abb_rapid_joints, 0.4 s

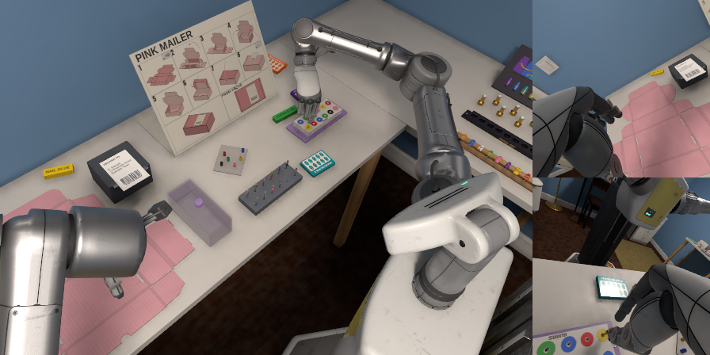R joints 59 80 -49 85 131 -110 -100, 520 -471 75, -8 2 -100, -62 78 6, 3, tips 16 37 134, 18 64 135, 7 48 74, -11 44 67. L joints 98 88 -55 109 -86 91 -134, 509 281 334, 0 0 -100, -100 0 0, 104, tips 9 10 133, 25 -112 135, 6 -113 135, -11 -113 131. Torso joints 519. Camera 143 417 977, 30 -54 -78, -82 -56 7
T_ROB_R: MoveAbsJ [59.4,79.8,-49.0,84.5,131.1,-110.0,-99.9], vmax, fine, tool0;
T_ROB_R: g_MoveTo 2.6;
T_ROB_R: Set_thumb [16.3,37.2,134.4];
T_ROB_R: Set_index [17.5,64.3,135.1];
T_ROB_R: Set_middle [7.1,47.8,73.8];
T_ROB_R: Set_ring [-10.8,44.0,66.5];
T_ROB_L: MoveAbsJ [97.5,88.1,-54.6,109.1,-86.1,90.9,-134.0], vmax, fine, tool0;
T_ROB_L: g_MoveTo 103.7;
T_ROB_L: Set_thumb [8.8,9.9,133.1];
T_ROB_L: Set_index [24.9,-112.5,134.8];
T_ROB_L: Set_middle [6.5,-112.6,135.3];
T_ROB_L: Set_ring [-11.4,-113.2,131.3];
Set_torso [519.1];

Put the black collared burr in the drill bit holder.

T_ROB_R: MoveAbsJ [58.6,83.8,-46.6,98.2,136.0,-95.2,-82.8], vmax, fine, tool0;
T_ROB_R: g_MoveTo 4.4;
T_ROB_R: Set_thumb [16.3,35.9,134.4];
T_ROB_R: Set_index [16.6,65.1,135.0];
T_ROB_R: Set_middle [6.7,47.9,78.2];
T_ROB_R: Set_ring [-10.8,43.6,71.1];
T_ROB_L: MoveAbsJ [97.4,88.2,-54.7,109.2,-86.2,90.7,-133.9], vmax, fine, tool0;
Set_torso [520.6];
